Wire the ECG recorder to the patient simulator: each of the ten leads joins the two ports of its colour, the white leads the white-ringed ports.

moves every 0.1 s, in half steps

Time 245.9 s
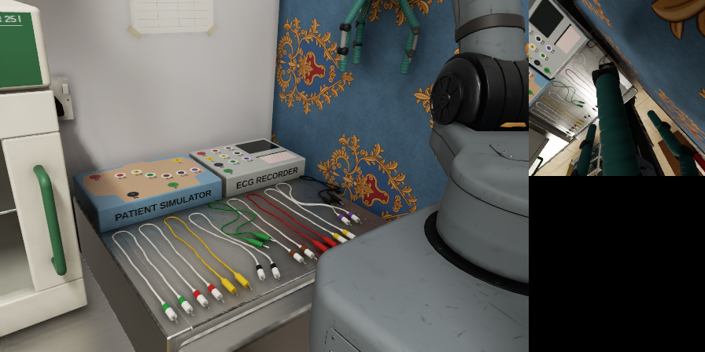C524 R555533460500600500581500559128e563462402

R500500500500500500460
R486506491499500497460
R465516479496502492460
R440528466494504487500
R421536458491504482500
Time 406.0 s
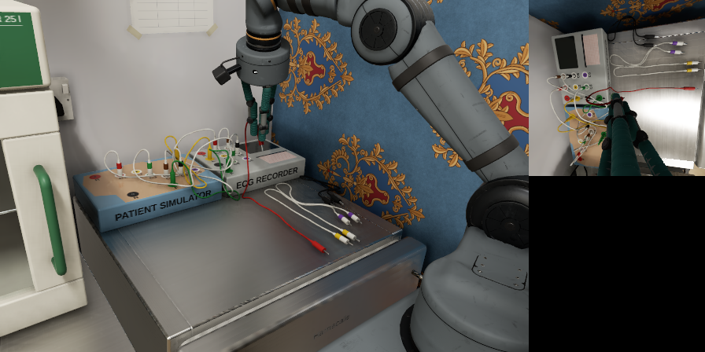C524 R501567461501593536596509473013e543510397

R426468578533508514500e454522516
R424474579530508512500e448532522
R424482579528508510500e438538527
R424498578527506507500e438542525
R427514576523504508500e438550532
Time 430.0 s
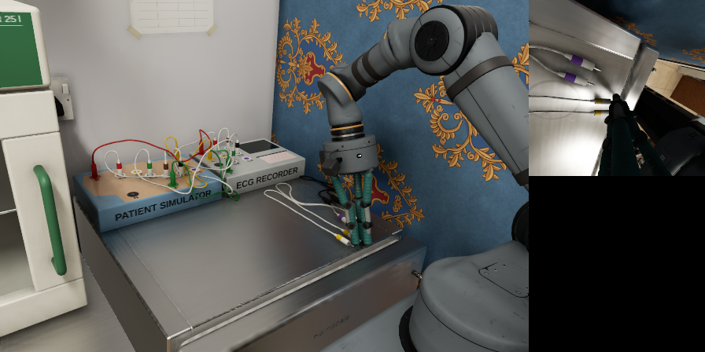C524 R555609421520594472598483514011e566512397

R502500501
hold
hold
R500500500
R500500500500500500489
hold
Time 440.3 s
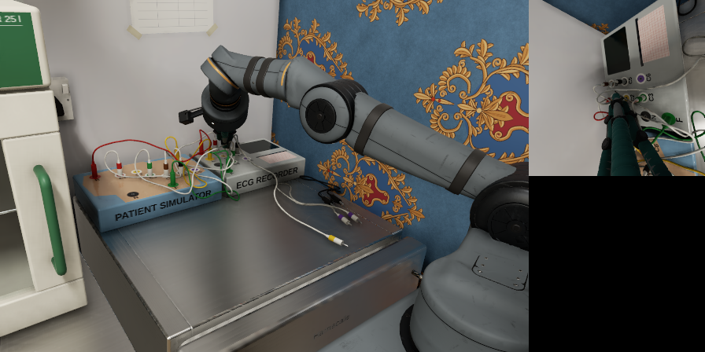C524 R481586495495570572589536471013e530541405

hold
R498508499501500503500
R496514499502500505500
R498516499
R500514500
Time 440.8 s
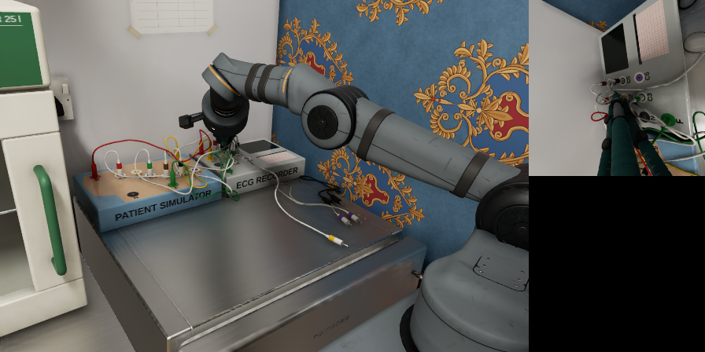C524 R481588495493569572588538472013e531543404

R500514500
R500512500
hold
hold
hold
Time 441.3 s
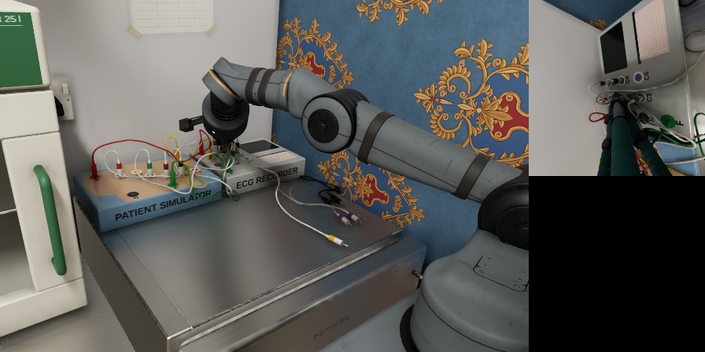C524 R481589495493568573588539472013e531545404

R501516498
R501526498
R501530498498500499500
R501530498
R502530501
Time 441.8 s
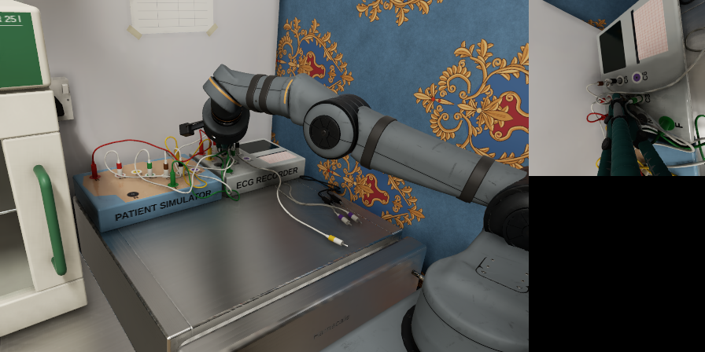C524 R481591495492566575588540474013e531547403

R503530503
hold
R501526504
R500510500
R501502498
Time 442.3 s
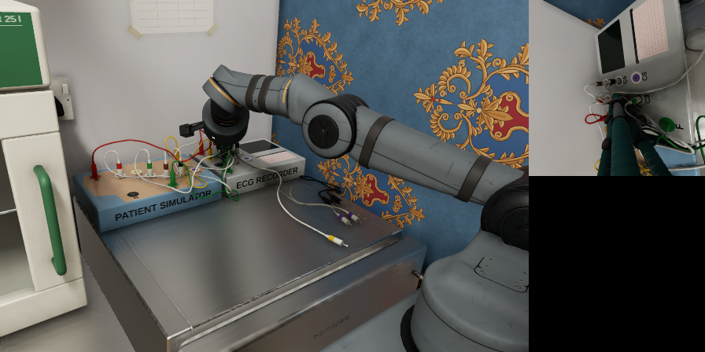C524 R481592495493568573588539473013e531547404

R501500498
hold
hold
hold
hold
hold
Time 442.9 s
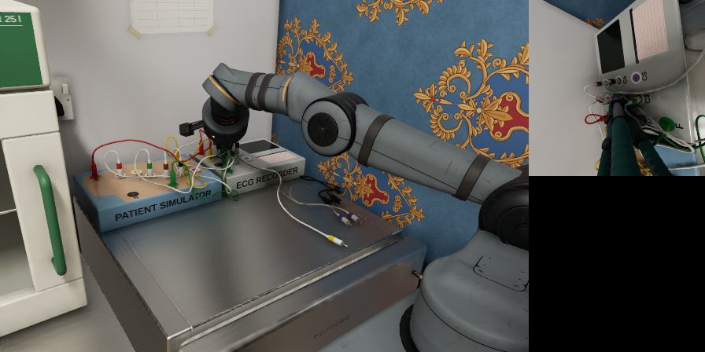C524 R481592495493568573588538472013e531546404

R501500498500500500510
R501500498500500500507
hold
hold
R501498498498500499500
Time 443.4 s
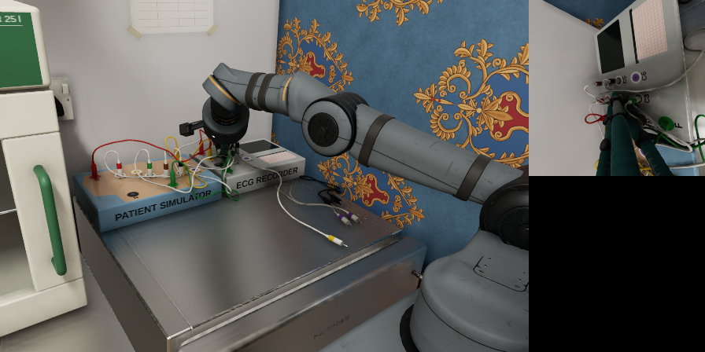C524 R481592495493568573588538472020e531546404

R503484486496498499500
R507466475494496498500
R514454460484492492500
R518452447473488486500
R525456439469484485500
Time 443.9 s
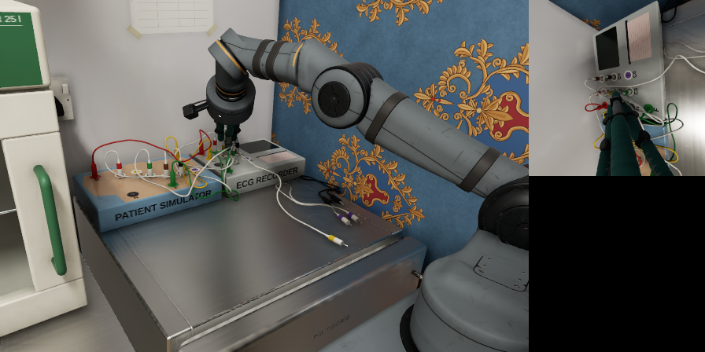C524 R484582485493578562592528475020e533534402

R536460432469484485500e522436497
R546468429469484485500
R548478430467484484500
R553486432468484483500
R556494430468486483500
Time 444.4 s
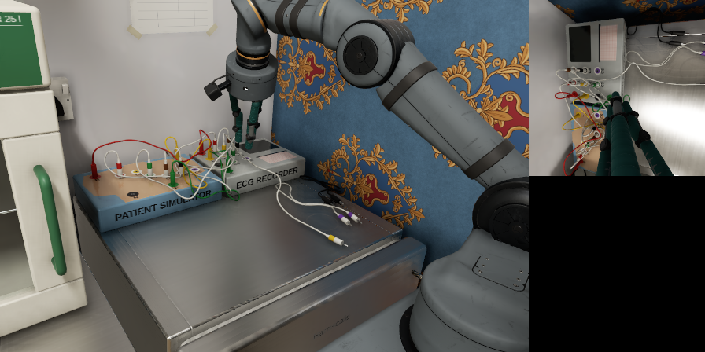C524 R497575466497593537598509485020e541518400

R560500432467486484500
R562506432467484484500
R563512435468484483500
R562516437468484483500
R563522439468484483500e515494505
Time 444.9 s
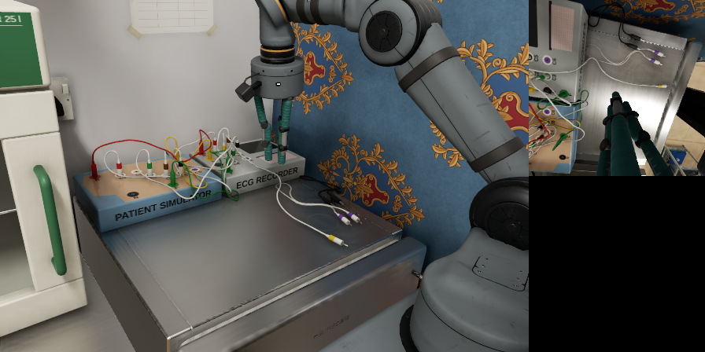C524 R513578448507599509600493500020e547510399

R563528441468486483500e513504506
R562534443467486484500
R561538447467484484500
R555540451468484483500
R546542459468484483500
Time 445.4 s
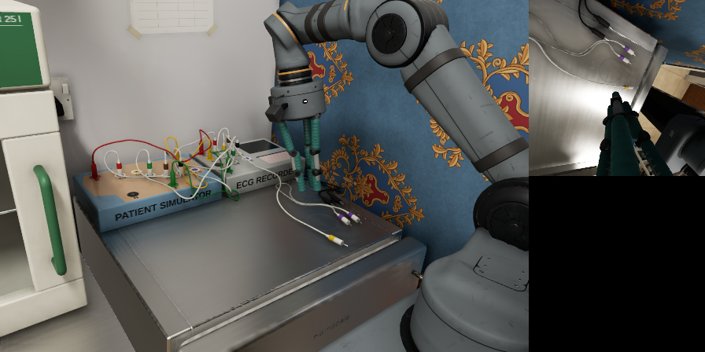C524 R529587433522596482596481519020e550511401

R534540469470484483500
R526534479472486484500
R516526484479490488500
R509518493489494494500
hold
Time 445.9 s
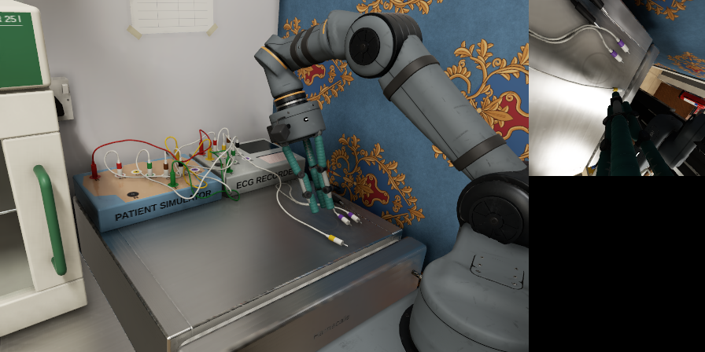C524 R535595429534588468592477532020e545516408

R501502498
R500502500500500500500
R500502500
hold
hold
R507514492493500491500
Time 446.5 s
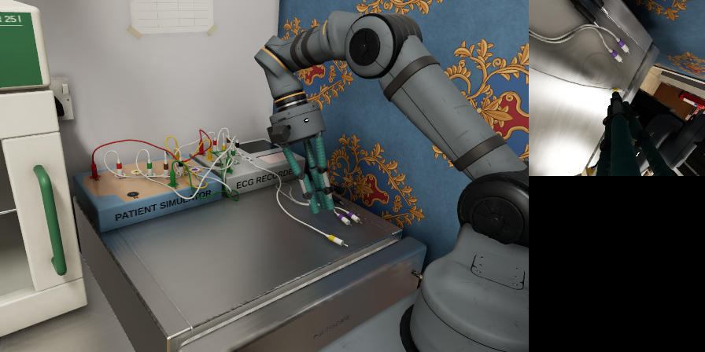C524 R535595428534588468592477532020e545516408

R517530487484502484500
R519540488480504478500
R520540486478504478500
R515536488482502483500
R511530491489500488500
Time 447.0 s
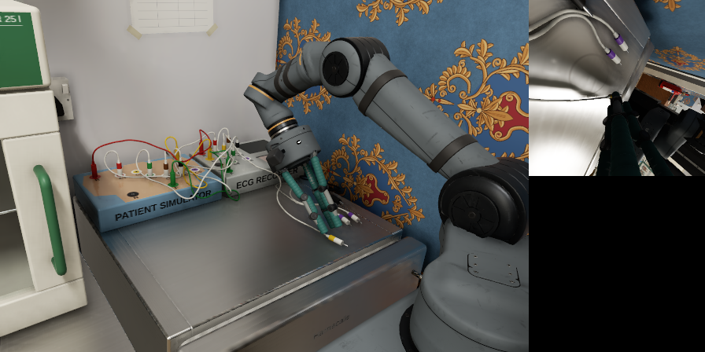C524 R539605425547574452588467535020e537527417

R508522496496500494500
R503516499
R500510500500500500500
R500506500
hold
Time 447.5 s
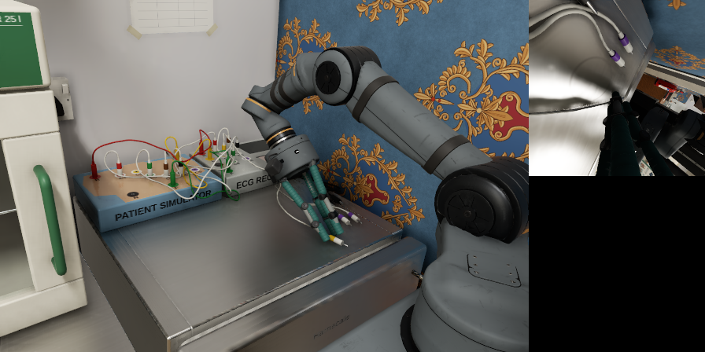C524 R540608424549572450587465536020e535530419

hold
R500506500500500500490
R500506500500500500490
R500506500500500500490
R504504501502498501485
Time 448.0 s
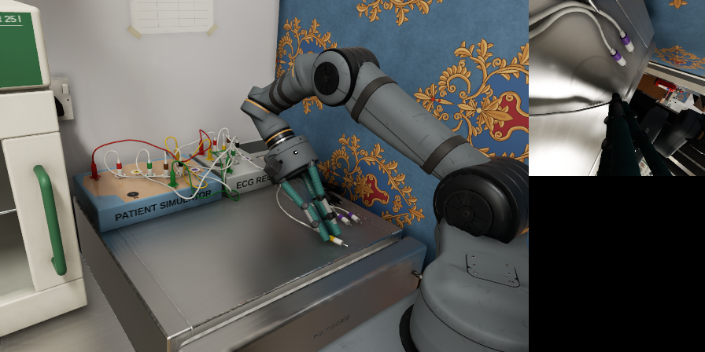C524 R540608424549571450587465535013e535530419

hold
hold
R502504501500500500500
hold
R501496503505502504500
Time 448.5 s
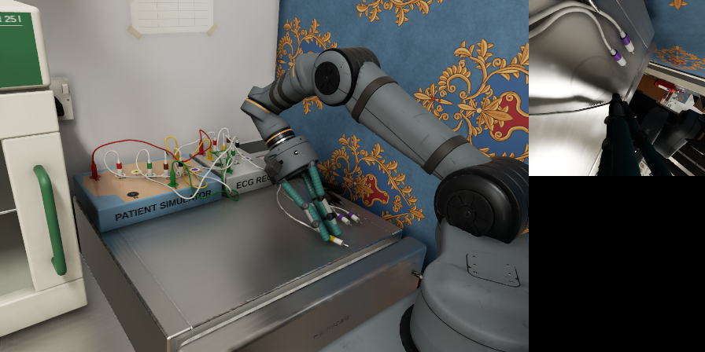C524 R540608424549572451587465536013e535530419

R497484503512502508500e525478477
R490468505521506514500e535468468
R480460508526508517500
R468458512529508521500
R461458516529508521500
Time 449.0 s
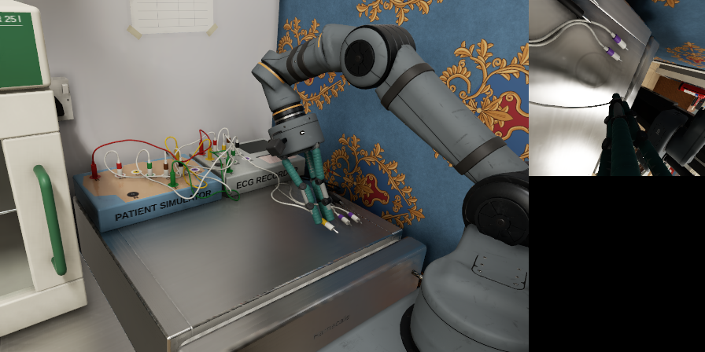C524 R534599427535588467593472523013e544520409

R454456518530508519500
R449456520530508519500
R443458523530508519500
R441460524531508521500
R436460525531506521500
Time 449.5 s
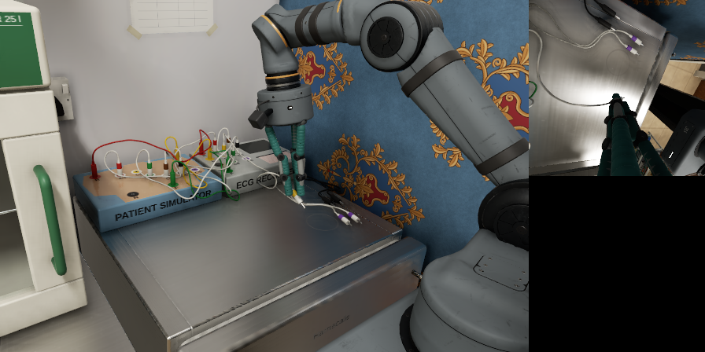C524 R519587433516598492598485509013e548512398

R434460526531508521500
R431462529531508519500
R426462530531508519500e493504470
R420462529531506521500e490506473
R417464533531506521500e481504481
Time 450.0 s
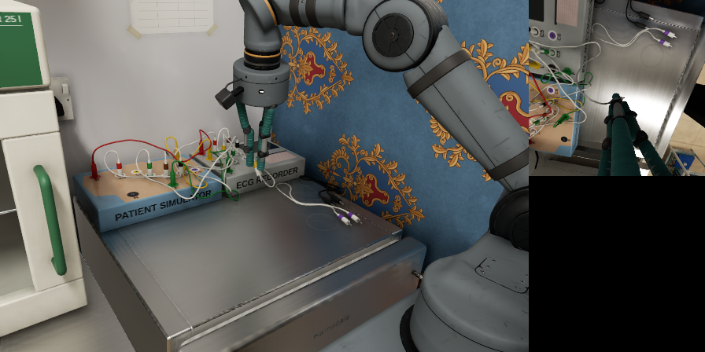C524 R499576441498598520600502500013e547511391

R409464536531508521500e474508485
R405466535530508519500e463514489
R403468536530506519500e455520495
R400472537530506519500e448526499
R400476539528506518500e444532502
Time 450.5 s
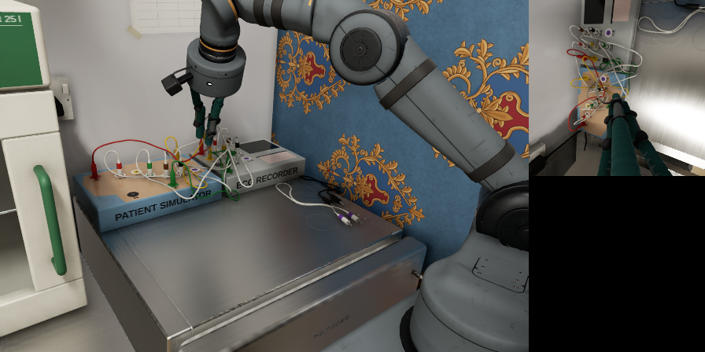C524 R472567450484588546598520495013e535515389

R400482539524504515500
R398492539523504514500
R396502538521504512500
R400518537519504511500
R405534535518502510500
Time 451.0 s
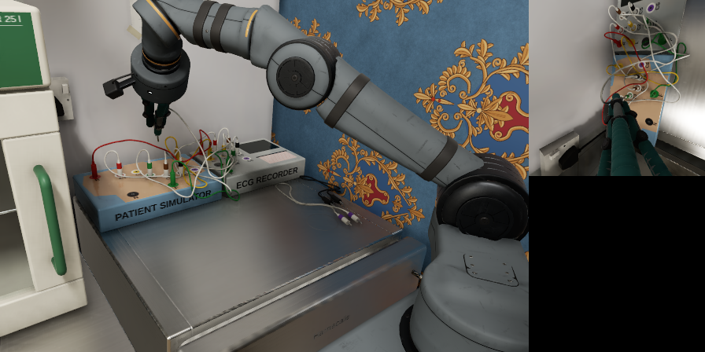C524 R445568461478576561595532496013e515525392

R422550530514502509500
R446562522513502506500
R468564514509500505500
R485554507
R497542503
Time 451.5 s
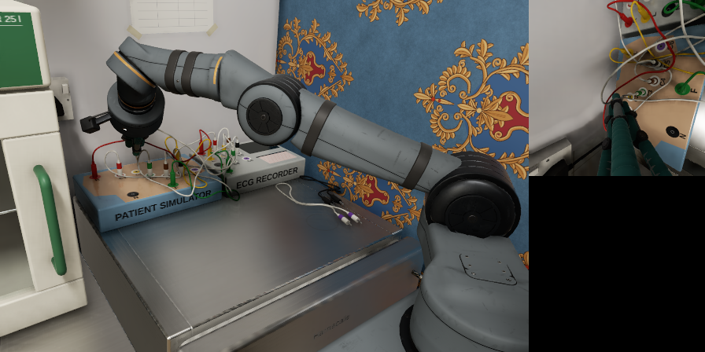C524 R434582465475570567593536497013e506539393

R499528502500500500500
R500516500
R500506500
R500504500
hold
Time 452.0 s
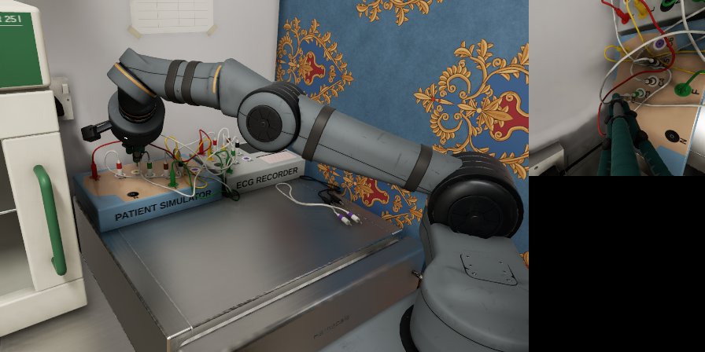C524 R433585465475570567593536497013e506541394

hold
hold
R501508498501500504500
R501514496502500507500
R501516496
R501514498
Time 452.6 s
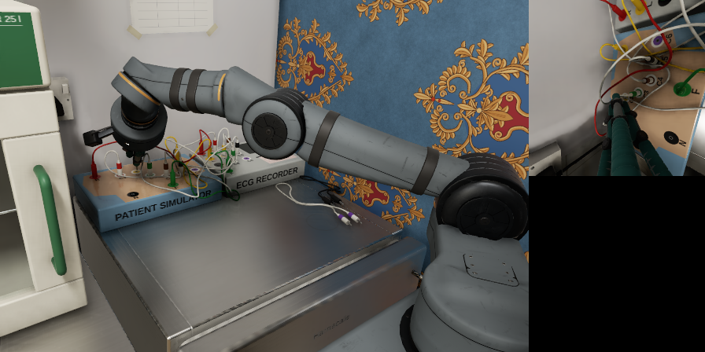C524 R434587464473568568592539497013e507544393

R498514499
R500512500
R503510499
hold
hold
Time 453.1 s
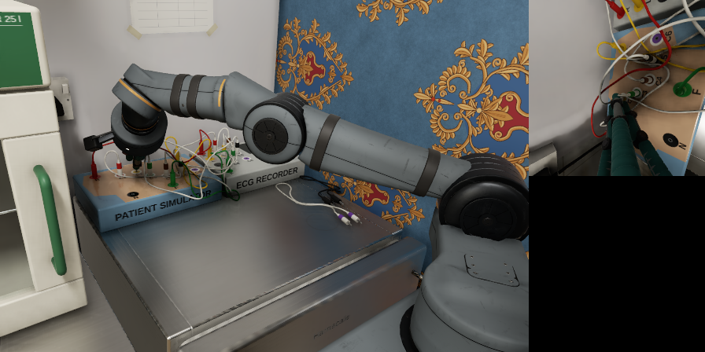C524 R433589464472568568592540498013e508545392

R502518501
R500526500
R500528500498500499500
R500530500
R502530501
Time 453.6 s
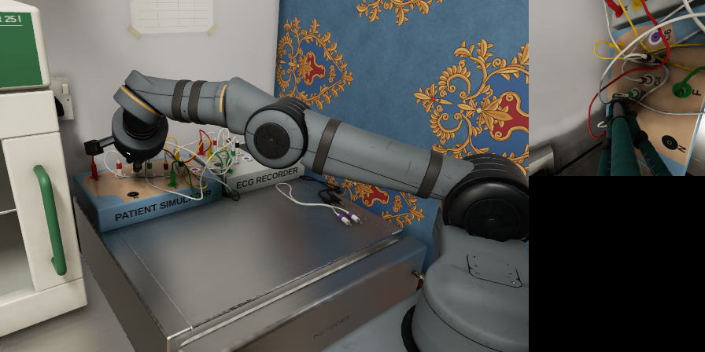C524 R433591464472567569591540499013e508547392

R503530503
R501528504
R499520502
R499512502e495502507
R500502500e497498503
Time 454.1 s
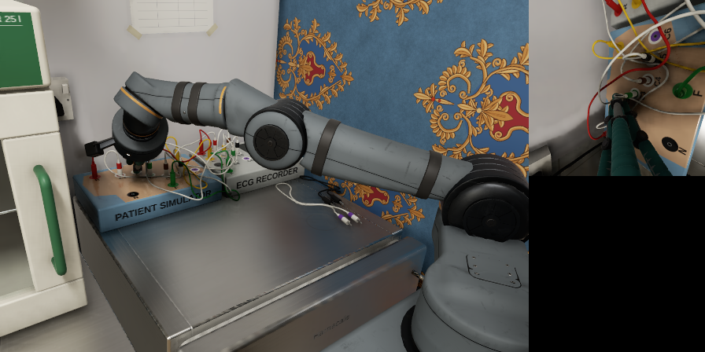C524 R433592465472567568592540498013e508548392

R502500501
hold
hold
R501500498498500499510
R501500498498500499507
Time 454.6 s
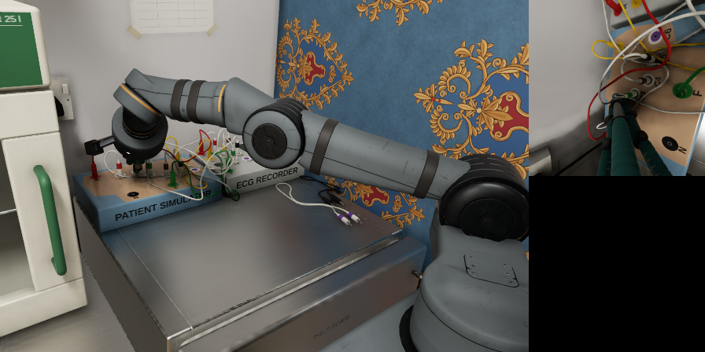C524 R433592465472569567592539498014e508547393

hold
hold
R506490496
R512474485498500499500
R528458474491500495500
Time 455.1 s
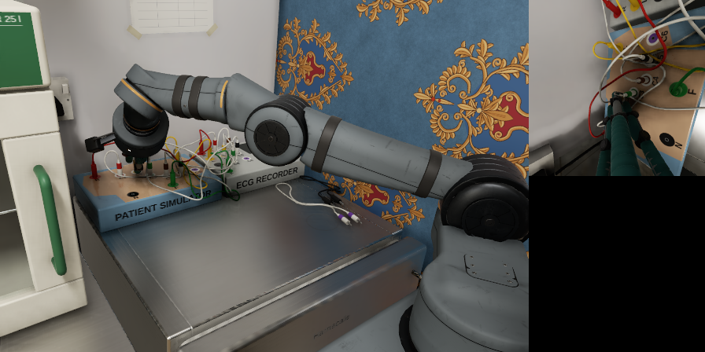C524 R434589463472569567592539497020e509545392

R550448466482500492500
R571448467474498489500
R589456474473498486500
R598468479471498486500
R603478485471498486500
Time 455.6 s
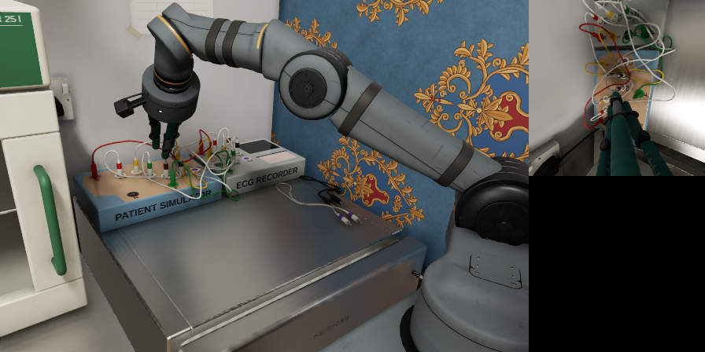C524 R454577455479584550595529492020e521527392

R609486491471498486500
R609492496470498488500
R610498500469500487500
R609504502469500485500e543478534
R608508501471498486500e541486533
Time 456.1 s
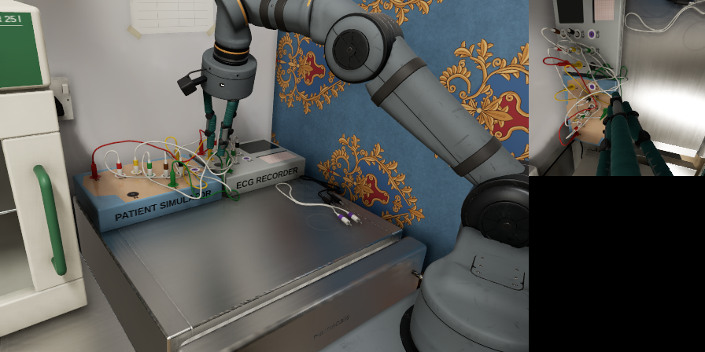C524 R484575454489596526598515488020e537516399

R609508502471498486500
R611512504471498486500
R606516507471498486500
R607520508471498486500
R606522505471498486500
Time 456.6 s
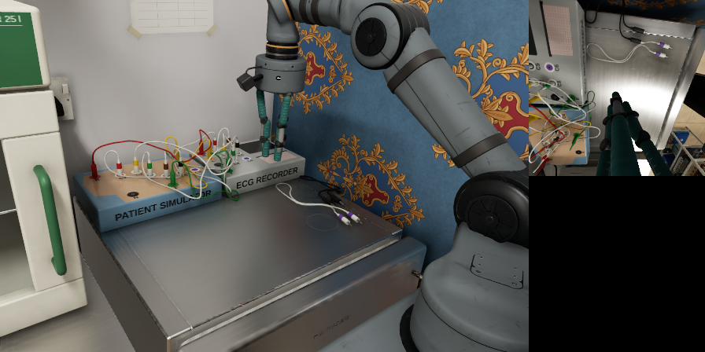C524 R513578455500600499599500488020e548513408

R606526505471498486500
R604530506473498486500
R603534508473498486500
R595538506471498486500
R582542501472498484500
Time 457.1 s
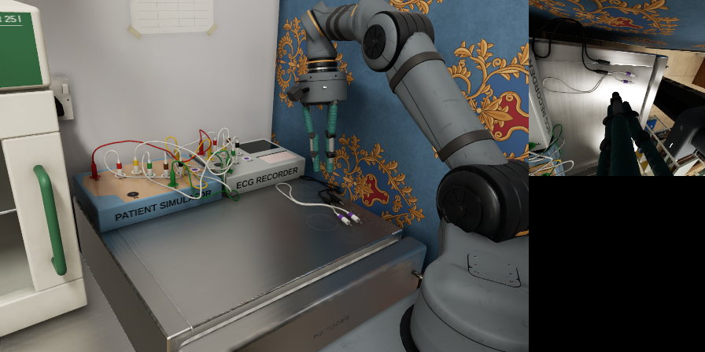C524 R542586456511596473599486492020e554517421

R562540498474498485500
R542534495477498488500
R520526496486498491500
R510516497494498494500
R503508497
